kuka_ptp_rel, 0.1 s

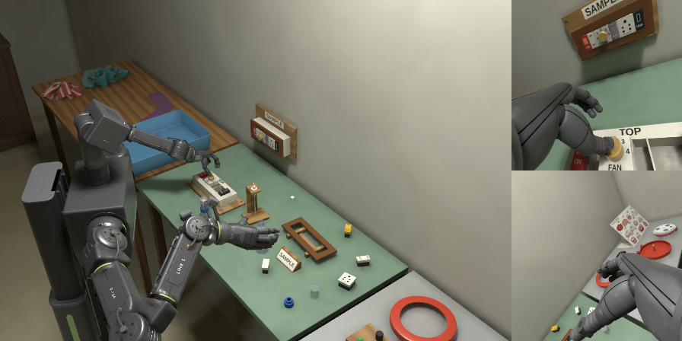R joints 57 75 -35 139 50 -65 134, 495 -212 405, 58 72 -37, 75 -65 -9, 81, tips 13 -10 103, 18 89 104, 3 90 105, -11 90 102, -24 88 86. L joints 93 108 -120 114 21 -37 104, 392 554 96, 36 -7 -93, -60 -78 -17, 39, tips 13 -13 104, 20 -65 105, 5 -65 105, -8 -34 55, -18 -33 50. Torso joints 707. Base. Camera 365 -1383 1378, 9 83 -56, 99 -13 -4

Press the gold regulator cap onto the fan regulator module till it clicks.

R: PTP_REL {A1 0.14, A2 -0.41, A3 -0.14, A4 -0.18, A5 -0.12, A6 -0.28, A7 -0.14}
L: PTP_REL {A1 0.19, A2 -0.57, A3 -0.92, A4 -0.74, A5 -0.84, A6 0.46, A7 1.04}
L: GRIP(38.9)
